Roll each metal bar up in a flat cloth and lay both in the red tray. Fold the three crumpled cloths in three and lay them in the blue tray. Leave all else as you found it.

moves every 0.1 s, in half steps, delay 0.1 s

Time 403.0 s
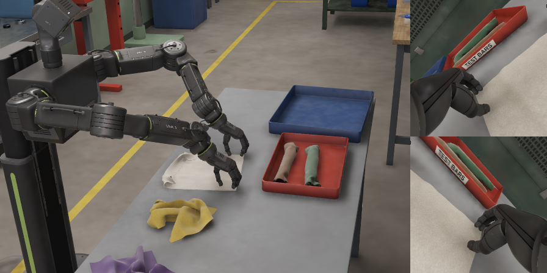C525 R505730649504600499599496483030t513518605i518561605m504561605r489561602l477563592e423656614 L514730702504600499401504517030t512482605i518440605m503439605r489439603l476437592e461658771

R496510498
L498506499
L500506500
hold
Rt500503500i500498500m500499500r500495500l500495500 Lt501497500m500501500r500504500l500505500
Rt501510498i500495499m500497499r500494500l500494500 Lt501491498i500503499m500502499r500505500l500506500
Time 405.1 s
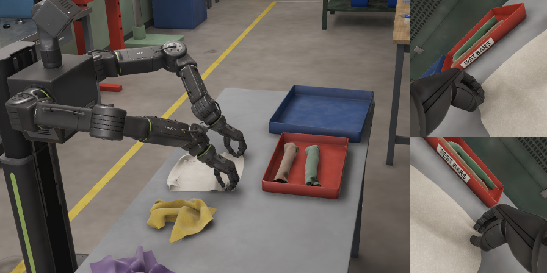C525 R505731649504600499599496483013t513528604i518554605m504554605r489554602l476555592e423657613 L514731702504600499401504517000t514460600i518451603m503449603r489449603l477448592e461659771

R494504499t502516494i500491497m500495498r500497500l500497500 Lt499503502i500499501m500499501
R494502499i500492498r500498500l500498500 L496502500t499504502i500501501m500503501r500501500l500502500
L496502500t500499500i500501500m500501500r500502499l500502500
Rt501508497m500498500 Lt501493497i500504498m500502499r500503500l500502500
Rm500497500r500499500l501499500 Lt501486494i500507497m500504498l500503500
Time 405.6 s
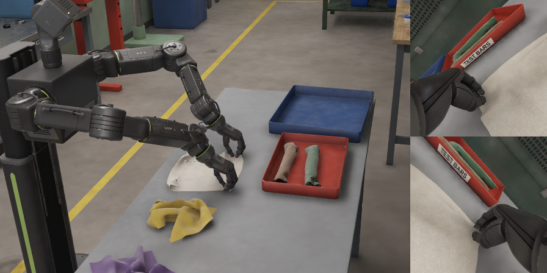C525 R504731650504600499599496483001t513537602i518550604m504551604r489549602l476550592e423657613 L513731702504600499401504517003t513466603i517451605m503450605r489451602l477449592e461659772

Rt501510496i499494498r500498500l501498500 L496502500t501488495
R496502500m500497499
Lm500501500
Ri500493498 Lt500510504i500498502m500498502r500499500l500498500
Lt500508503i500497501m500497502r500501500l501500500
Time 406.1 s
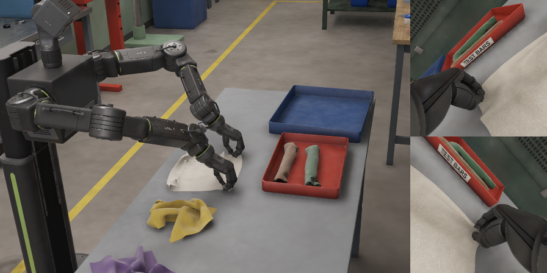C525 R504731650504600499599496483000t513537602i517549604m503549604r489547602l477548592e423656613 L512731702504600499401504517000t513459601i518452604m503453603r489454603l476452592e460659772

Lt500500501i499501500m500500501l500501500
Rm500497499r500499500 Lt500504502i500499501m500499501r500499500l500500499
Rt501511496l500499500 Lt500497499i500502500m500501500r500502499l500502500
Lt501491496i500506498m500502499l500502500
Lt502487494i500508497m500504498r500503500l500503500
Rm500497499
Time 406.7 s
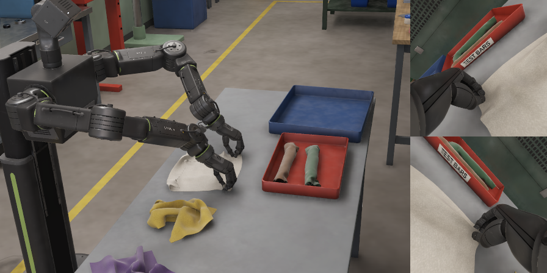C525 R503731650504600499599496483000t513537602i518549604m503549604r489546602l477548592e423656613 L512731702504600499401504517000t513462602i518453605m503453604r489455602l477453592e460659772

Rt501511495r500499500
Ri499492497 Lt500507503i499499501m500499502r500503500l500502500
Rl500499500 L496502498t500504503i499502501m500502502r500505500l500505500
Lt500503503
Lt500499501i500504500m500504500
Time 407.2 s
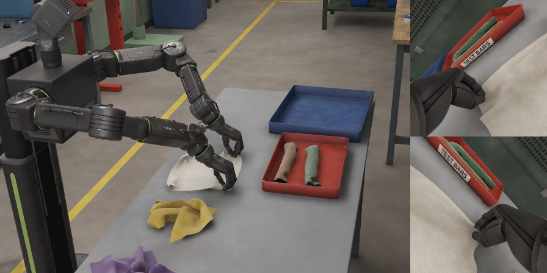C525 R503731650504600499599496483000t513537602i517550605m503549604r489545602l477547592e423656613 L512731702504600499401505517000t512463604i518454605m503455605r489460603l476458592e460659772

Lt500497500i500505499m500505500
Lt500497500i500506499m500505500
Li500506499m500505500
Li500507498
Lt501492498i499507498m501504499
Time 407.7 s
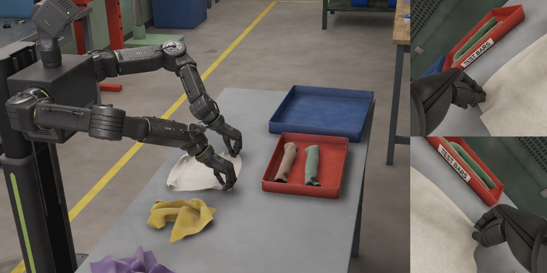C525 R503731650504600499599496483000t513537602i517550604m503549604r489545602l477546592e423657613 L512731702504600499401505517000t512463605i518456606m503460606r489461602l476460592e460659772

Lt502484494i498510496m501505497
Lt503478491i498513495m501506497
hold
R496502498
hold
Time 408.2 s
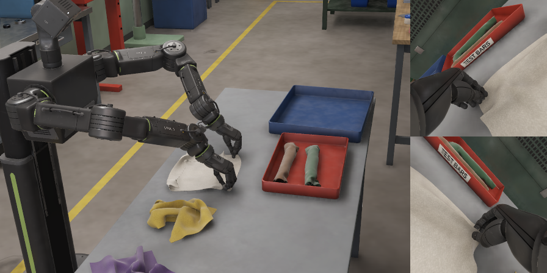C525 R503731650504600499599496483000t513537602i517550604m503549604r489545602l477546592e423657613 L512731702504600499401504517000t513457604i522460605m504463604r489461602l476460592e460659772

Li494509496
hold
R498502499
Li499512495
hold
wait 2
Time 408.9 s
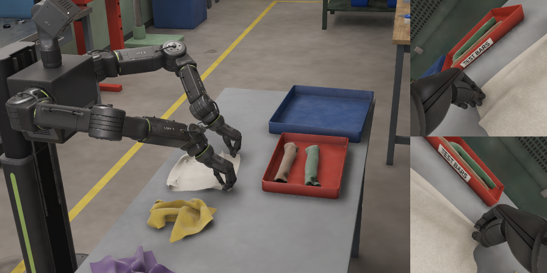C525 R503731650504600499599496483000t513537602i517550604m503549604r489545602l477546592e423656613 L512731702504600499402504517000t510456603i516458605m504468601r489461602l476460592e460659772

hold
hold
L499502502502500501500
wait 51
L506502501
L516502498
L516502498
L512502498
L504502500500500500500
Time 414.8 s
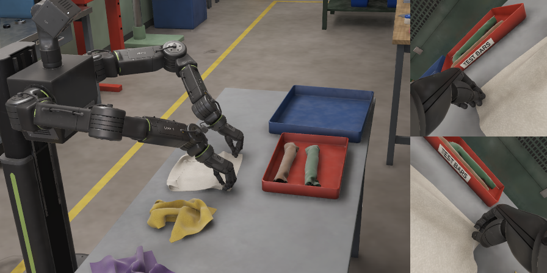C525 R503731650504600499599496483000t513537602i517550604m503549604r489545602l477546592e423656613 L514731702504600499402504517000t510456603i516459605m504468601r489461602l476460592e461659771

hold
hold
R498500499 L498500499
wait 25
L499492502
L499484502499500497500t504489495i501510496m500497502l500499500
L499480502t503502500i501502499m499490503r500494500l500495500
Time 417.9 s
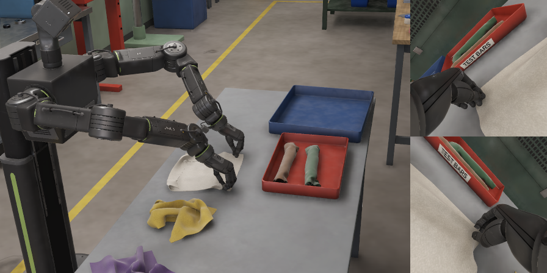C525 R503731650504600499599496483000t513537602i517550604m503549604r489545602l477546592e423656613 L514731701504600499402504517000t510456603i516459605m504468601r489461602l476460592e461659771

L497482501500500496500t503506501i501500500m499491504r500497500l500497500
Lt502512502i500494500m499486504r500492500l500492500
Lt502518502i500489501m499484504r500492499l500491500
Lt501519502i501487502r501492500l500489500
L498498499t500520502i501489501m498485505r500491500l501493500
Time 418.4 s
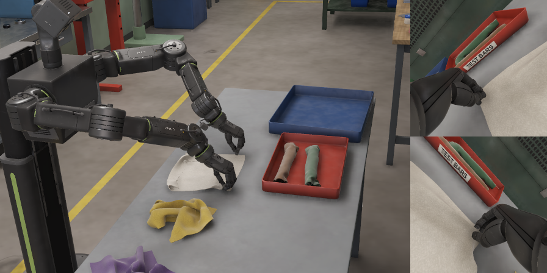C525 R503731650504600499599496483000t513537602i517550604m503549604r489545602l477546592e423656612 L514728702506600499402506517000t511456601i518457605m504466599r489454602l476452592e460658772

Lm499488505l500495500
Lt499505500i500499499m500493502
Lr500499500
Lt500502501i499498500m500494501r500498500l500497500
Lt501502501m500496500
